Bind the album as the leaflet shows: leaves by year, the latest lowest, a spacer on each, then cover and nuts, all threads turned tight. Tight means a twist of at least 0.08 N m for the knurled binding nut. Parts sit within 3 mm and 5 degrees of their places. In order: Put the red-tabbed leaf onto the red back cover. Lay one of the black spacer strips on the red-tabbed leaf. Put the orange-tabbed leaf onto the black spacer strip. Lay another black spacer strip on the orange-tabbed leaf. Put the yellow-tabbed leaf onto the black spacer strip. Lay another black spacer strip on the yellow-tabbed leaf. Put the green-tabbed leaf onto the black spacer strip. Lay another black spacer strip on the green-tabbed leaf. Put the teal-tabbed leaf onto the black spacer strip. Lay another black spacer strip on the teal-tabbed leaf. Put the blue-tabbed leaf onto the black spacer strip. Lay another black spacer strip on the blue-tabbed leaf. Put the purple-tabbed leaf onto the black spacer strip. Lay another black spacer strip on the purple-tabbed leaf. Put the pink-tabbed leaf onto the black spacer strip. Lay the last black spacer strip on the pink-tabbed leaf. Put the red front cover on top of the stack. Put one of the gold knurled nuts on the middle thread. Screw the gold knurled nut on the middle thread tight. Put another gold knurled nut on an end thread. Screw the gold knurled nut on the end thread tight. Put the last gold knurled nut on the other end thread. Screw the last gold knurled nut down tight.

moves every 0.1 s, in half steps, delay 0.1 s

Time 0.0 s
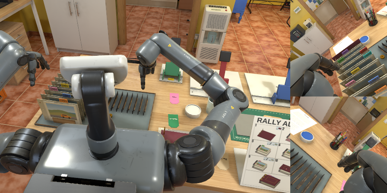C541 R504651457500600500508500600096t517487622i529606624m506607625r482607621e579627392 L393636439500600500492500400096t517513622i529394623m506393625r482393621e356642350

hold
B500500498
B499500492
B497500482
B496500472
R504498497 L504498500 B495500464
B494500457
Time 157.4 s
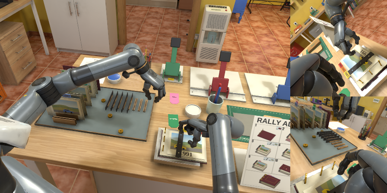C541 R550686400466594494460491591023t517519608i527575609m506544575r487540567e555660297 L513660434500600500403500524014t517468623i525438625m506439624r487459566e414631405

R492504512509466487500t500499500i500499500m500499500r500501500
R491502513509466487500t500501500i500497499m500500499r500500499
R489500512507466486500i500499500m500500501r500500501
R488498514507468486500i500498500
R487496516509466487500i500501500
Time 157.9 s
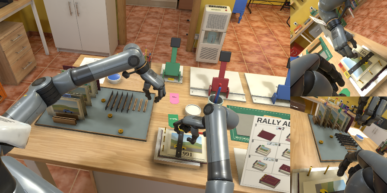C541 R548687403480598493432491573020t517521607i526572608m506544574r487540566e553659306 L513660434500600500403500524014t517468623i525438625m506439624r487459566e414631405

R487498516509466487500i500501500
R487498516509468487500
R487500516509468487500
R488508514507468486500
R488516514506470488500e486486527
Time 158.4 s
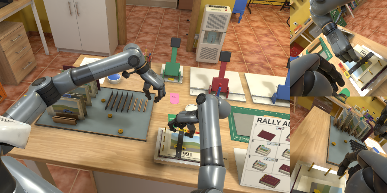C541 R545687408494600497412496548020t517521607i526572609m506544575r487540567e549656316 L513660434500600500403500524014t517468623i525438625m506439624r487459566e414631405

R493522510506478492500
R495524506505488496500
R499518502
R500506500
hold
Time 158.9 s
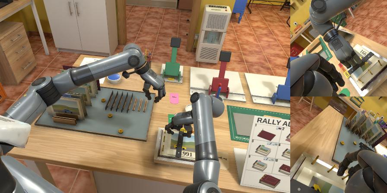C541 R544692410500600500406500535020t517521607i526572609m506544575r487540567e547655320 L513660434500600500403500524014t517468623i525438625m506439624r487459566e414631405

hold
R501504498
R504512497
R506522496501500498500
R509526496
R509528496
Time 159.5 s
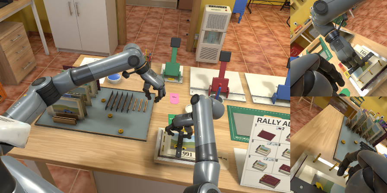C541 R545695410500600500406500535020t517521607i526572609m506544575r487540567e547656320 L513660434500600500403500524014t517468623i525438625m506439624r487459566e414631405

R507530495
R506532496
R505530498
R503524499
R501516498
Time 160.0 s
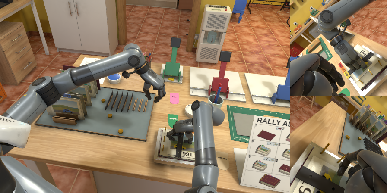C541 R547703409501600501406500535020t517521607i526572609m506544575r487540567e546659319 L513660434500600500403500524014t517468623i525438625m506439624r487459566e414631405

hold
R500502500
Rt500502500i500498500
Rt500505500i500495500
hold
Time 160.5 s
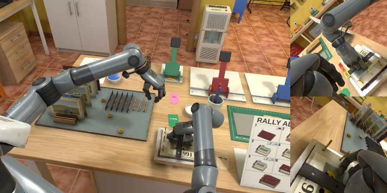C541 R547706409501600501406501535020t517521607i526572609m506544575r487540567e546660319 L513660434500600500403500524014t517468623i525438625m506439624r487459566e414631405

Ri500495500
Ri500496500
Rt500501500i500496500
Rt500502500i500496500
Rt500503500i500496500
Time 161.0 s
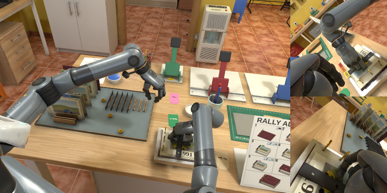C541 R547706409501600501406501535011t518526607i526564609m506544575r487540567e546660319 L513660434500600500403500524014t517468623i525438625m506439624r487459566e414631405

Rt500504500i500496500
Rt500499500i500499500
Rt500501499i500498499m500500499r500500499
Rt500503498i500497498m500500497r500500497
hold
Rt501504499i500496499m500500497r500500497
